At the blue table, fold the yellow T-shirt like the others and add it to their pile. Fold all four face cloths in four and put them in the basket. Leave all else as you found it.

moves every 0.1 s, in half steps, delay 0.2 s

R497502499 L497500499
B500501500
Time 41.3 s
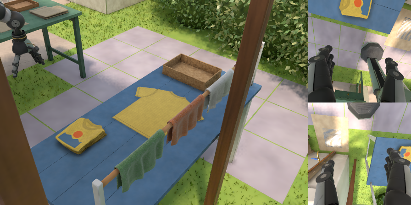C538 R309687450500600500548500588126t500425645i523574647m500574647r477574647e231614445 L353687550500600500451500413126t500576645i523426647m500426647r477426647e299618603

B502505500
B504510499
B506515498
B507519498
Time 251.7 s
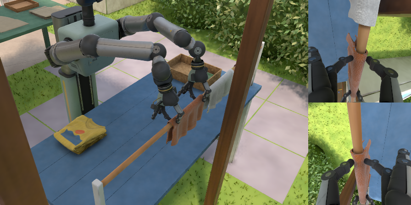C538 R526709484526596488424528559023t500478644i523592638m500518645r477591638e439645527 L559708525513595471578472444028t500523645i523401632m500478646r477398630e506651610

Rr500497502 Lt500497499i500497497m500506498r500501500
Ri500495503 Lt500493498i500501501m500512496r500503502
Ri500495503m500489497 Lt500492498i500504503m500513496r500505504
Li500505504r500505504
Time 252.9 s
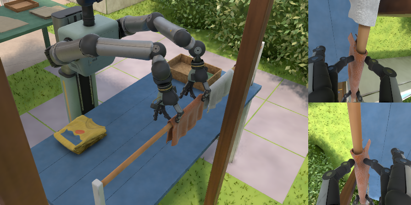C538 R526708484526596488424528559018t500480644i523582644m500516645r477587641e438644527 L559707525513595471578472444023t500521645i523414642m500480646r477412641e506650610

R497496502t500506498i500497501m500491497 L498496504t500493497i500503501r500505503
R497498502t500506499i500498501m500492498 Lm500512496r500503501
R497498502m500492498 L498498504t500494498r500503501
R498498501t500505499 Li500503501r500502501
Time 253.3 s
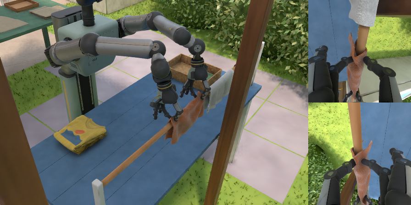C538 R525707484526596488424528559009t500484643i523578645m500511644r477587641e438644527 L558705526513595471578472444015t500516643i523419644m500484645r477417643e505649610

R498498501t500506499m500493498 L499500503i500504502m500509497r500504502
R497498502t500506498m500493497 L499500503t500496499m500507498
R497498502t500506498 L497498502i500502501
R498498504t500506498m500492497
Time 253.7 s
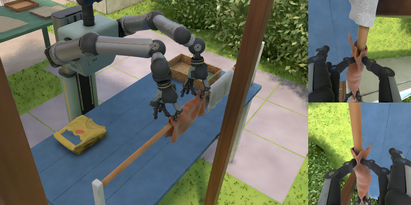C538 R525706484526596488424528559005t500486644i523578645m500509644r477587641e438643527 L559704526513595471578472444006t500513642i523422645m500489643r477420645e505649610

R498498504 L498500504t500497500m500506499r500501500
R497498502 L498498504
R497498502 Lm500506498r500501500
R497498502 L497498502t500495499m500507498
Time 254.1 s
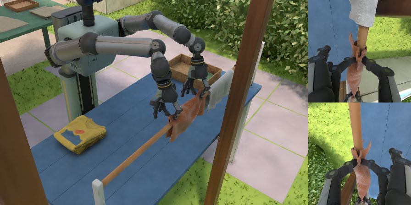C538 R525705485526596488424528559005t500486643i523578645m500509644r477587641e438643527 L558704527513595471578472444004t500513643i523423645m500491644r477422645e505648611

R497498502
L498498504
R497496502 L498498504t500494498m500508497
L498498504
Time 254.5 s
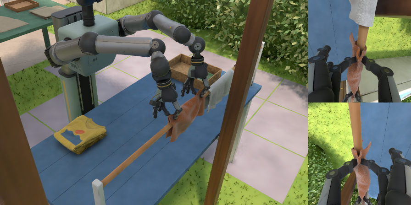C538 R525705485526596488424528559004t500487643i523578645m500509644r477587641e438643528 L558703527513595471578472444004t500512643i523423645m500491645r477423645e505648611

hold
hold
hold
hold
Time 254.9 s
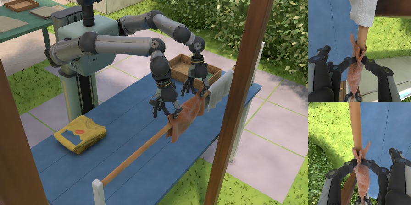C538 R524704485526596488424528559004t500487643i523578645m500509644r477587641e438642528 L558703527513595471578472444004t500512643i523423645m500491645r477423645e505648611

R499498503 L498498504
hold
R497494502 L498494504
R495490503 L497492502
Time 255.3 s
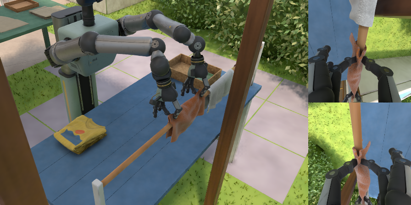C538 R525704485526596488424528559004t500487643i523578645m500509644r477587641e438642528 L558703527513595471578472444004t500512643i523423645m500491645r477423645e505648611

R496486505 L497486502
R496486505 L495484503
R495482503501500502500 L496482505
R495478503 L493480505501500502500
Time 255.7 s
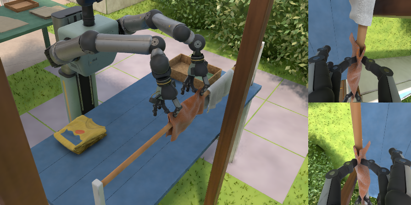C538 R524701485526596488424528559004t500487643i523578645m500509644r477587641e438641529 L558700527513595471578472444004t500512643i523423645m500491645r477423645e504647610

R496476505 L493474507
R492472506 L490470507
R490468507 L491468508502500499500
R490464510501500502500 L488468508
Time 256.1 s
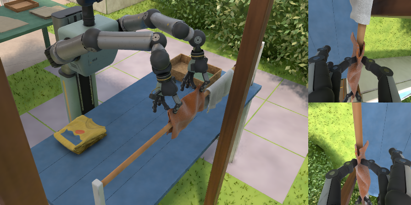C538 R523696485525596489424527559004t500487643i523578645m500509644r477587641e440640533 L557694528512595472578473444003t500512643i523423645m500491645r477423645e501645610

R487464509e505486521 L485464510501500502500
R485462510e491476516 L485462513501500502500e489468515
R479462512501500502500e487474513 L479462515e491458526
R474460515e490478514 L474460518e489458527
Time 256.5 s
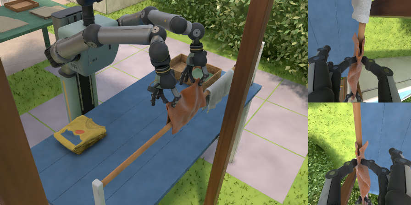C538 R521687487525596490424526559004t500487643i523578645m500509644r477587641e440636537 L554686529512596473578474443003t500512643i523423645m500491645r477423645e498640611

R474462518e482474510 L471462518501500502500e484470516
R469466519501500502500e472468505 L471466518504500502500e481478508
R463472520 L466472518e484476511
R459480521501500502500 L461478522e490472521
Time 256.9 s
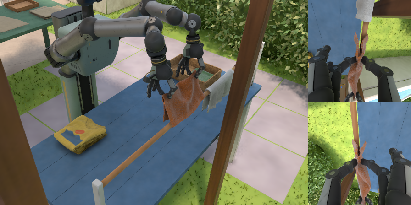C538 R516679490524597490423525559004t500487643i523578645m500509644r477587641e435629539 L549678533511596474578476443003t500512643i523423645m500491645r477423645e495633615

R458492524501500502500 L458490527503500501500e496470529
R457502525501500502500 L458500527e504472534
R457512522501500502500 L458512524e513478537
R460520520501500502500 L459522521501500502500e522484539
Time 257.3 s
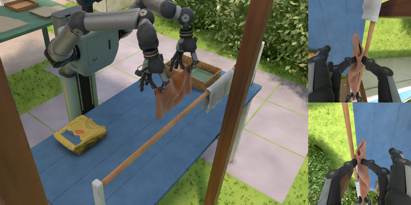C538 R507677495523597491423523560004t500487643i523578645m500509644r477587641e424623535 L540675537511596476578477442003t500512643i523423645m500491645r477423645e494626622

R465530519 L463530520504500502500e521490534
R468534517501500502500 L468536517
R470540513 L470540513
R475542513501500502500 L473540514501500502500
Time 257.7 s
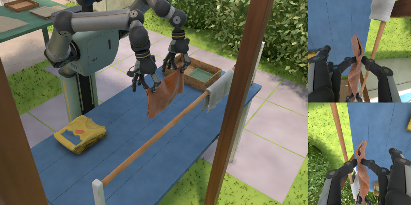C538 R500682499522597492423522560004t500487643i523578645m500509644r477587641e412622527 L533681541511597477578478442003t500512643i523423645m500491645r477423645e499623630

R477544513 L477544513
R480544509501500502500 L480544509501500502500
R483544507 L481546508503500501500
R485546506502500503500 L483546507503500501500
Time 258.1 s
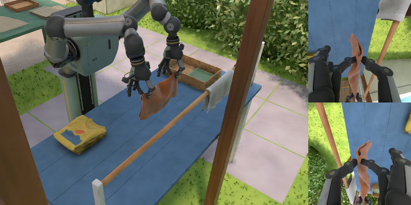C538 R495691501521597492423521560004t500487643i523578645m500509644r477587641e406625521 L528690543510597478579479442003t500512643i523423645m500491645r477423645e505624634

R485548506 L485548506m500509496
R487548506 L487548506501500502500
R489546505 L490548507
R491544504503498501500 L489544505503500501500
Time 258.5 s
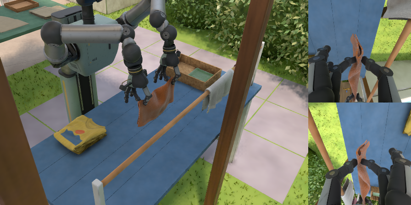C538 R492702502519598493423520560004t500487643i523578645m500509644r477587641e403629516 L525700545509597480579480442003t500512643i523423645m500491645r477423645e509628635

R491540501 L491540504
R493538500501500502500 L491538501
R494534502 L494534502
R495530503 L495532503501500502500
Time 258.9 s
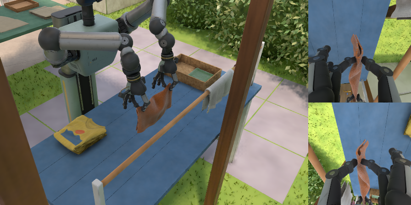C538 R490711502519598495422518560004t500487643i523578645m500509644r477587641e402634512 L523709545509598481579481441003t500512643i523423645m500491645r477423645e512631634

R495528503 L497528502
R497526502 L497526502
R498520501 L497520502
R497518502 L497518502
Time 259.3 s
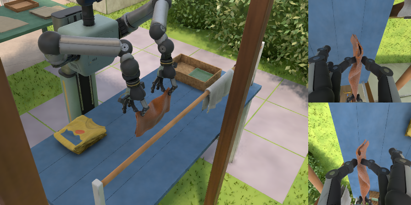C538 R490717502519598495422518560004t500487643i523578645m500509644r477587641e402636510 L522715545508598482579482441003t500512643i523423645m500491645r477423645e514634633

R497514502 L497516502
R497512502501500502500 L498512501502500499500
R498508501 L499508503
hold
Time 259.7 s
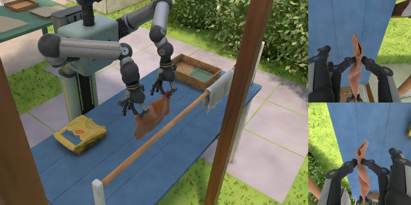C538 R489720502518598495422518560004t500487643i523578645m500509644r477587641e402638509 L522719545509598482579482441003t500512643i523423645m500491645r477423645e515636632

L499502503
hold
hold
hold
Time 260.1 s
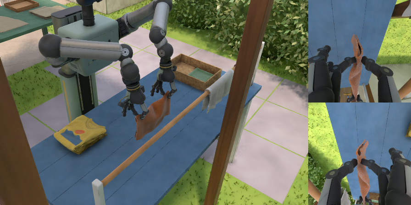C538 R489720502518598495422517560004t500487643i523578645m500509644r477587641e403638509 L522719545509598482579482441003t500512643i523423645m500491645r477423645e515636632

hold
B499503500
B497510500
B494519501
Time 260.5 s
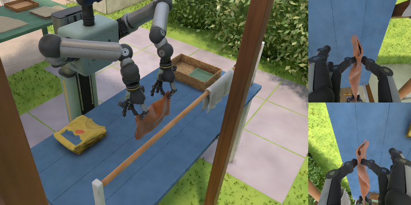C538 R490720502518598495422517560004t500487643i523578645m500509644r477587641e403638510 L522719545509598482579482441003t500512643i523423645m500491645r477423645e515636632

B490528501
B488537502
B486544502
B484549502
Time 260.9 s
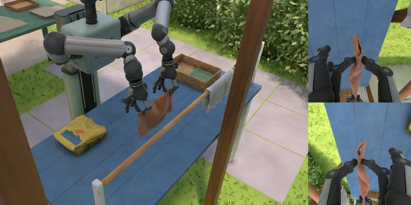C538 R494720514518598495422517560004t500487643i523578645m500509644r477587641e407638521 L526719557509598483579482441003t500512643i523423645m500491645r477423645e519636644

B481555502
R498500504 B480559502
B479564502
B479565502
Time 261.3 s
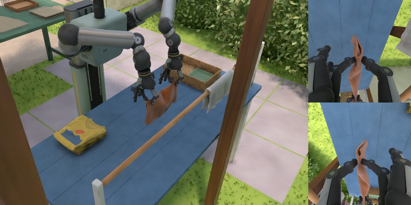C538 R503720537518598495421517559004t500487643i523578645m500509644r477587641e416638544 L535719580509598483579482442003t500512643i523423645m500491645r477423645e527636668

B478566503
B479564503
B479564503
B480561502
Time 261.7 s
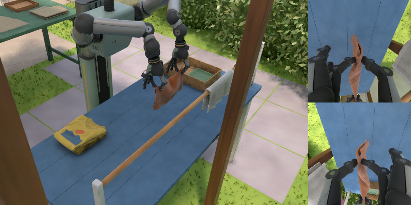C538 R514720567518598495421517559004t500487643i523578645m500509644r477587641e427638573 L546719610509598483580482443003t500512643i523423645m500491645r477423645e537636697

B481558502
B483552502
B484547502
B487540502
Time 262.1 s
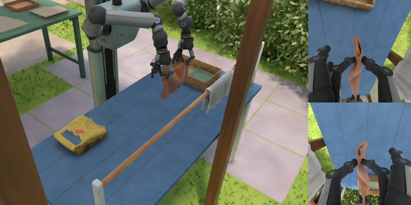C538 R524720593518598495421517558004t500487643i523578645m500509644r477587641e437638598 L556719636509598482580482443003t500512643i523423645m500491645r477423645e546636723

B490532501
B492524501
B495515501
hold
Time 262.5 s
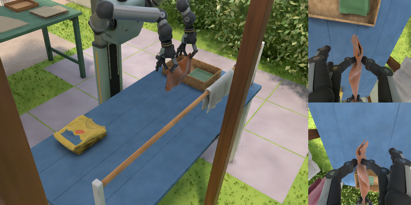C538 R530720608518598495420517558004t500487643i523578645m500509644r477587641e442638612 L561719651509598482580482443003t500512643i523423645m500491645r477423645e551636738

hold
hold
hold
hold
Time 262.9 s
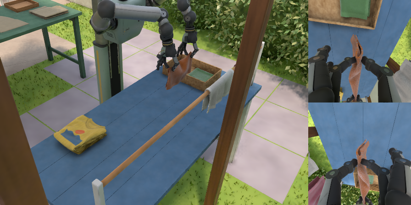C538 R530720608518598496420517558004t500487643i523578645m500509644r477587641e443638613 L561719652509598483580482443003t500512643i523423645m500491645r477423645e552636739

hold
hold
hold
hold
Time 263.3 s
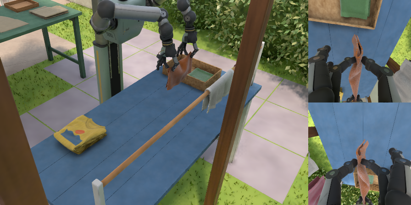C538 R530720609518598496420517558004t500487643i523578645m500509644r477587641e443638613 L561719653509598483581482443003t500512643i523423645m500491645r477423645e552636739

hold
R498504501 L498504501
R498508501 L498508501
R497510499 L500510500
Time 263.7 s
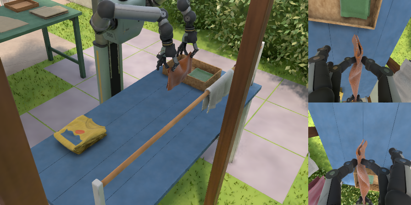C538 R530720609518598496420517558004t500487643i523578645m500509644r477587641e443638613 L561720653509598483581482443003t500512643i523423645m500491645r477423645e552636739

R499512498 L499514498
R498516497 L497516499
R498522497 L497520499501500502500
R498524497501500502500 L496524498
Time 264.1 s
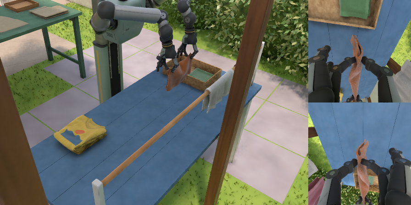C538 R530723608518598496420517558004t500487643i523578645m500509644r477587641e443639613 L561722652509598483581482443003t500512643i523423645m500491645r477423645e552637738

R496526498 L495528496
R495530496 L495530496
R492534496 L494534499501502502500
R491536497 L492536498
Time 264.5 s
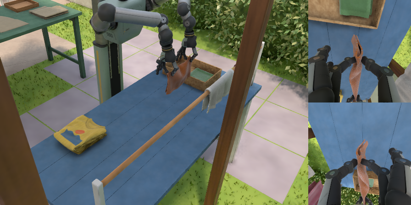C538 R529729607517598496420516558004t500487643i523578645m500509644r477587641e444642611 L561728651509598483581483443003t500512643i523423645m500491645r477423645e553640736

R489540498501502502500 L490540500
R487542499 L487542502502500499500
R484542501501500502500e498532482 L485542503503500501500
R481542504e495534482 L483540504
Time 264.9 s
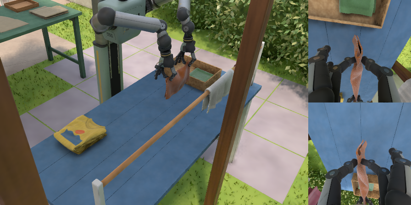C538 R527737606516599497420515559004t500487643i523578645m500509645r477587641e443646608 L559736651508598484580484443003t500512643i523423645m500491645r477423645e555645734

R477540506501500502500 L480540509501500502500
R477538509 L479540512
R475536513 L477536513501500502500
R473536514499500503500 L473536514501502502500
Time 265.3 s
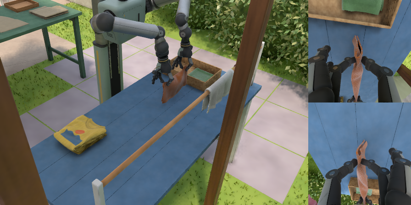C538 R522747607515599497420514559004t500487643i523578645m500509645r477587641e441652605 L555746652507599486580486442003t500512643i523423645m500491645r477423645e556649732

R473534514 L471534515
R470534516501502502500 L472534516501500502500e502508496
R469532519501500502500 L472532519e501508494
R469530519501500502500 L470530520503500501500
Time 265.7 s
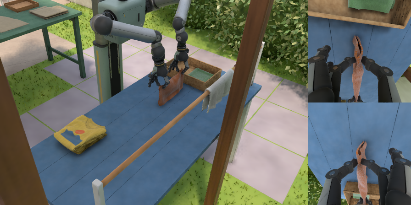C538 R517754610514599497420512559004t500487643i523578645m500509645r477587641e438656603 L549753655506599487580487442003t500512643i523423645m500491645r477423645e557652732

R470530520 L469530522
R469530522501500502500 L470528520501502502500
R467528523 L470528520501502502500
R469528522501500502500e485530489 L470528523
